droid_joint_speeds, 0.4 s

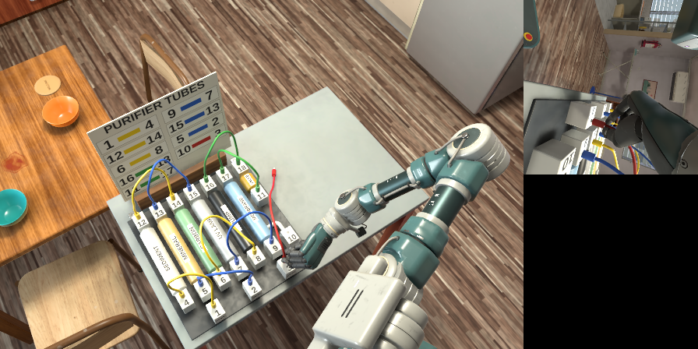R joints 42 106 -93 132 0 28 -21, 299 -224 894, 76 31 -57, -37 93 2, 0, tips 15 35 124, 16 53 126, 6 43 69, -10 41 61, -21 40 55. Torso joints 690. Base. Camera 132 190 2092, 25 -43 -87, -87 -49 -1

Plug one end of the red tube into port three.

[0.01, -0.02, -0.05, -0.02, 0.02, 0.00, -0.07, 1.00, 0.000, 0.000, 0.000, 0.000, 0.000, 0.000, 0.000, 0.000, 0.003, 0.000, 0.000, 0.003, 0.000, 0.000, 0.000, 0.000, 0.000, 0.000, 0.000]
